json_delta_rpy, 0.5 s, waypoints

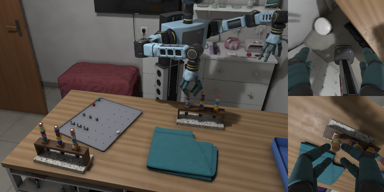R 499 -364 1042, -1 0 -100, 37 93 0, 22, tips 19 -19 131, 19 19 131, -19 18 130, -19 -18 131. L 562 184 1140, 0 0 -100, 0 -100 0, 112, tips 19 66 131, 19 -66 131, -19 -66 131, -19 66 131. Base. Camera 1245 -1132 1657, -72 47 -52, 55 84 0

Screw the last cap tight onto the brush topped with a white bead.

{"right": {"position": {"x": -5.9, "y": 21.7, "z": 0.7}, "rotation": {"roll": 0.1, "pitch": 0.0, "yaw": 73.3}, "grip": 0.21, "thumb": {"thumb_x": 0.0, "thumb_y": -0.7, "thumb_z": 0.5}, "index": {"index_x": 0.0, "index_y": 0.1, "index_z": -0.1}, "middle": {"middle_x": 0.0, "middle_y": 1.4, "middle_z": 0.7}, "ring": {"ring_x": 0.0, "ring_y": -1.0, "ring_z": 0.2}}, "left": {"position": {"x": -0.1, "y": 0.1, "z": -0.1}, "rotation": {"roll": 0.0, "pitch": -0.1, "yaw": 0.0}}, "base": {"forward": 0.0, "left": -0.1, "turn_left": 0.0}}
